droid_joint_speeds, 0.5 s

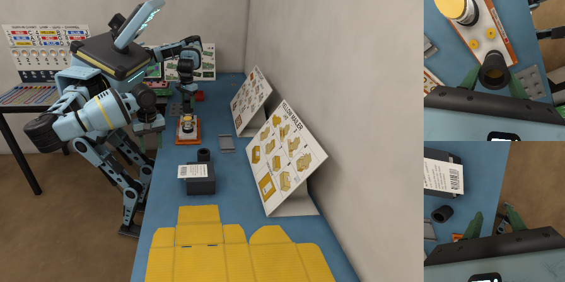R joints 114 79 -72 121 -83 102 -85, 397 -392 167, 0 0 -100, -79 -61 0, 53. L joints 132 28 -98 118 -79 83 151, 402 80 133, 0 0 -100, -89 46 0, 58. Torso joints 401. Base. Camera 768 -1100 700, -16 82 -55, 98 20 1

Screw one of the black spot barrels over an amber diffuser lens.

[0.00, 0.00, 0.00, 0.00, 0.00, 0.00, 0.00, 0.52, -0.06, 0.00, -0.05, 0.01, -0.09, -0.05, 0.02, 0.51, 0.000, 0.000, 0.000, 0.000]
